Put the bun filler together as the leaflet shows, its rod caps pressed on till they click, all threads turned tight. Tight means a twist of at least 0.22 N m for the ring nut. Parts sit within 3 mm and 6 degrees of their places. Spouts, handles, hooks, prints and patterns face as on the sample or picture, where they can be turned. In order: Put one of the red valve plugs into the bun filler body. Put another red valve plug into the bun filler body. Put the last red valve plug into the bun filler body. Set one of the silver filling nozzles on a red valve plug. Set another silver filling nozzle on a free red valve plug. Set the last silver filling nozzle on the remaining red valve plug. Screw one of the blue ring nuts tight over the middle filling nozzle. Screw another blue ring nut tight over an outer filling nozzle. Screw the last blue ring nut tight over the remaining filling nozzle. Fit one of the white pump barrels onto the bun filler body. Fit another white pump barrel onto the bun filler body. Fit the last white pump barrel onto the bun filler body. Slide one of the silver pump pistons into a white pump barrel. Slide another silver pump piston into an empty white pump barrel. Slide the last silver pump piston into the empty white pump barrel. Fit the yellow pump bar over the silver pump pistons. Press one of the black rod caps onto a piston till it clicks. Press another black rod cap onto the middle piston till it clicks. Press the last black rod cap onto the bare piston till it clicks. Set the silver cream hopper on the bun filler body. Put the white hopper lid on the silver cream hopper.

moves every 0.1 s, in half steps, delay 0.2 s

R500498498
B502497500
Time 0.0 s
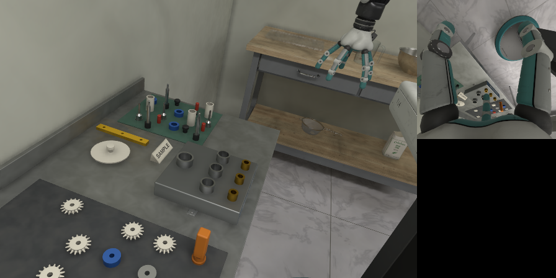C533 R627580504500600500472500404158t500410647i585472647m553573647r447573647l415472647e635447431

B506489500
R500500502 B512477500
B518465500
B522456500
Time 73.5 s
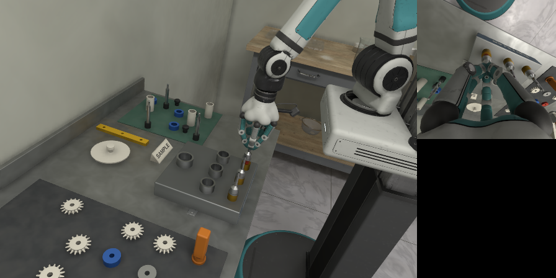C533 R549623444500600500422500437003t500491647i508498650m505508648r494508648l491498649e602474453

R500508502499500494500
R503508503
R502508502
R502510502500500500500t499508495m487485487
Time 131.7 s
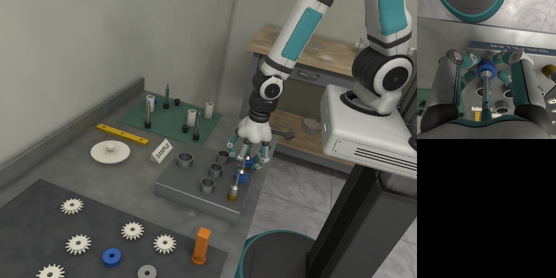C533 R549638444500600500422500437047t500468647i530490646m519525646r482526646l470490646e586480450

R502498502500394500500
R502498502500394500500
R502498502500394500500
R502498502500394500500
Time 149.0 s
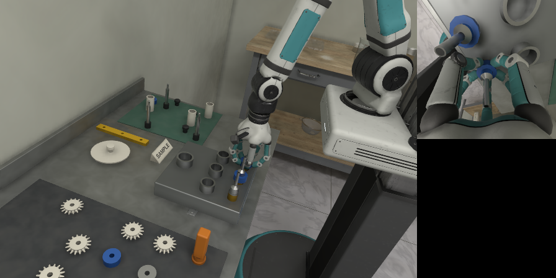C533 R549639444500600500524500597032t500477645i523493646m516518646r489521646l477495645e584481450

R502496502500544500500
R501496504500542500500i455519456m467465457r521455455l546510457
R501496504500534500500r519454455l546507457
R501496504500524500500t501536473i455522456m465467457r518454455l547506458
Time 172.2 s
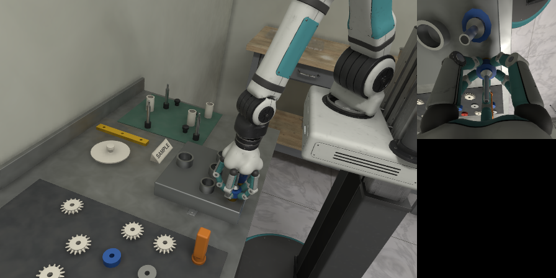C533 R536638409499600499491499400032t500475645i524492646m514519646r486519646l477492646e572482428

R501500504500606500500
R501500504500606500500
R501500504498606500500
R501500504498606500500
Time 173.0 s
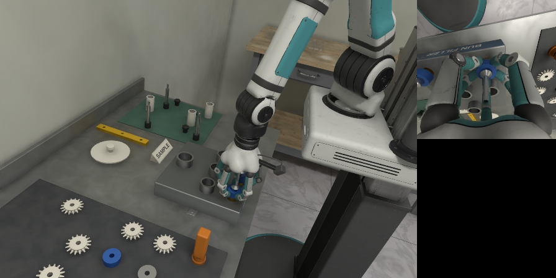C533 R536638409500600500402500519032t500475645i524492646m514519646r486518646l477492646e572482428

R503500503500606500500
R503500503500606500500
R503500503500604500500
R504500501500606500500
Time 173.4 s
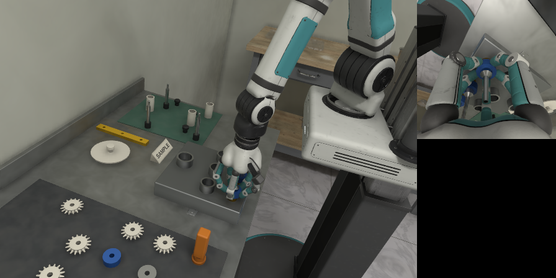C533 R536638409500600500436500577032t500475645i524492646m514519646r486518645l477492646e572482429

R504500501500606500500
R504500501500606500500
R504500501500602500500t501516492i478508487m490484491r511482489l523504488
R502500502500590500500t500506498i492503497m497494498r504494497l508501497
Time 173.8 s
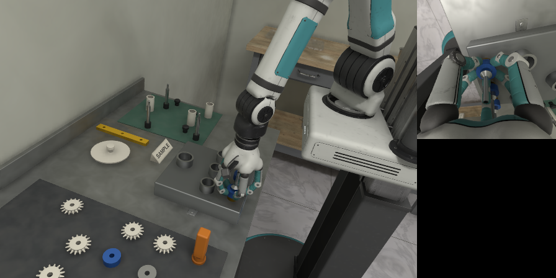C533 R537638409500600500509500600032t500475645i524492646m514519646r487518645l477492646e572482429

R502500502500572500500t500499500i500500501m500501500r500501500l500500501
R502500502500542500500i501500500l499500500
Rt500500499m500501499r500500499
Rt500500499i500500499m500500499r499500499l500499499
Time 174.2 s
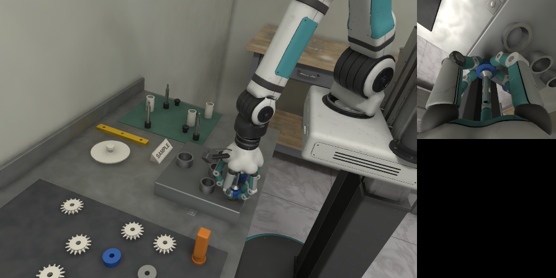C533 R537638409500600500565500576036t500472646i526491647m515521647r486520646l475492647e572482429

Rt500498500i502500500m502502500r498502500l498499500
Rt500497500i502500499m502502500r498502500l498498499
Ri502500499
Rt500499500l499500500
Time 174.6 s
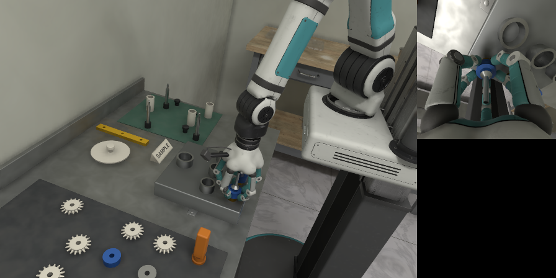C533 R537638409500600500566500575040t500470646i527490646m516522646r485521646l473491646e572482428

Ri501500500m501502500r498503500l497500500
Ri501500501m501502501r498503501l497500501
Rt500500501i501500501
Rt500499501i501500501
Rm501501500
Rr499501500
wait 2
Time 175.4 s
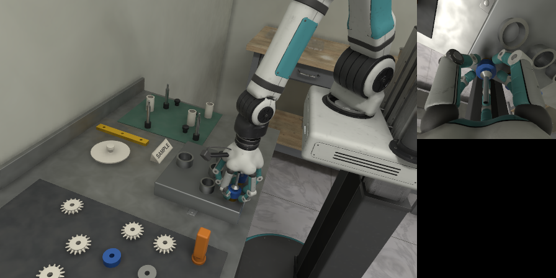C533 R537638409500600500566500575047t500469647i530490647m519525647r482525646l470491647e572482428

R502498502500472500500
R502498502500442502500
R500498500500418502500
R500498500500404500500
R500500502500396500500
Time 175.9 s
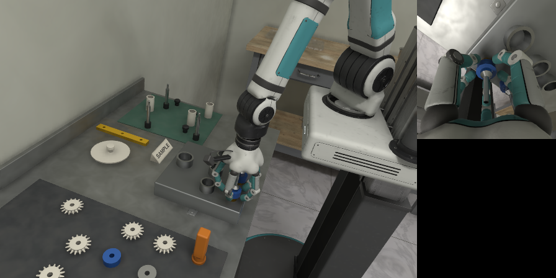C533 R537638409500600500525500597047t500469647i530490647m519525647r481526646l470491647e572482428

R502500502500394500500
R502498502500394500500
R502498502500394500500
R502498502500394500500
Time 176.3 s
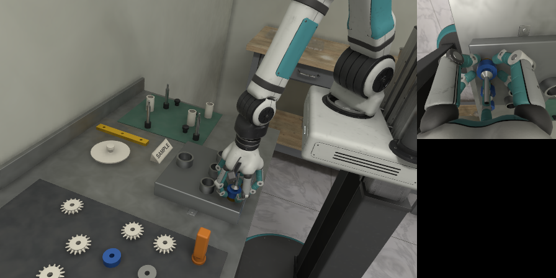C533 R537638409500600500458500591047t500469647i530490647m519525647r481526646l470491647e572482428

R500498502500394500500
R500498502500396500500
R500498502500396500500
R502498502500394500500
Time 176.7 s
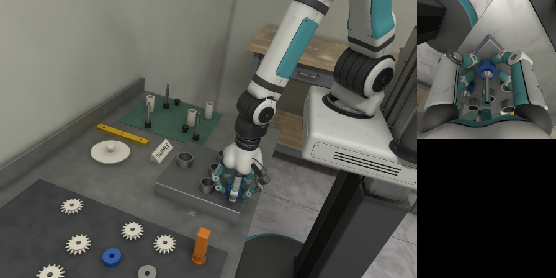C533 R537638409500600500403500525047t500469647i530490647m519525647r481526646l470491647e572482428

R502498500500394500500
R502498500500394500500
R500498502500394500500
R500498502500394500500
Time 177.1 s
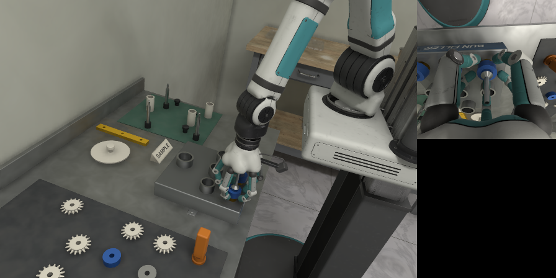C533 R537638409500600500409500458047t500469647i530490647m519525647r481526646l470491647e572482428

R500500502500396500500
R502500502500396500500
R502498502500394500500
R502498502500394500500
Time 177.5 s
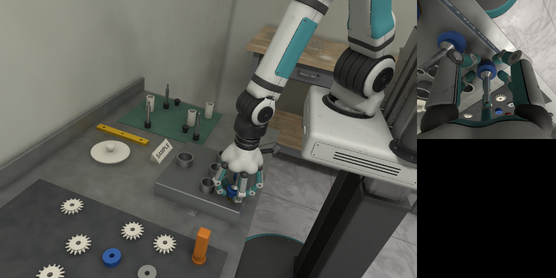C533 R537638409500600500465500406047t500469647i530490647m519525647r481526646l470491647e572482428

R500498502500394500500
R500498502500394502500
R502498502500394502500
R502498502500394500500
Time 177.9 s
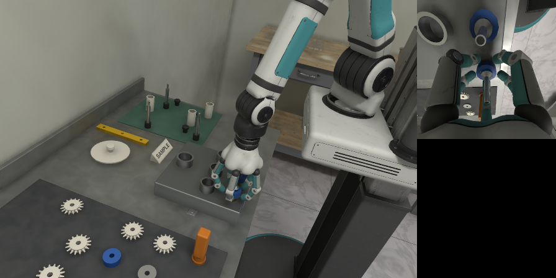C533 R536638409500600500542500409047t500469647i530490647m519525647r481526646l470491647e572482428

R502498502500394500500
R500498502500396500500
R500498502500398500500t500502500i498501500m499498500r501499500l502500500
R500498502500410500500t500505500i495502500m497496500r503496500l505501500
